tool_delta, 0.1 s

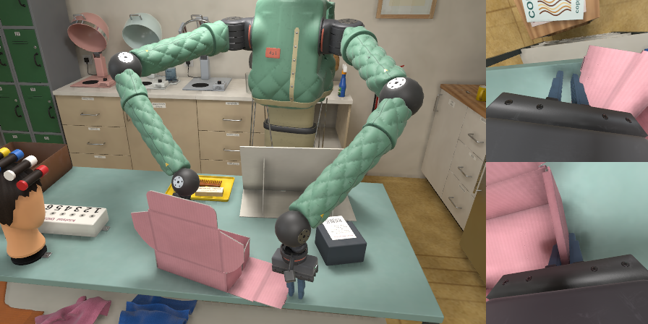R -224 737 868, -20 88 -42, -91 -1 41, 9. L 141 743 688, 10 99 -4, -88 11 46, 16. Base. Camera 1638, 0 45 89, 100 0 0

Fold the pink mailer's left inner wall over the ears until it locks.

R497501509500504500499 L500503502
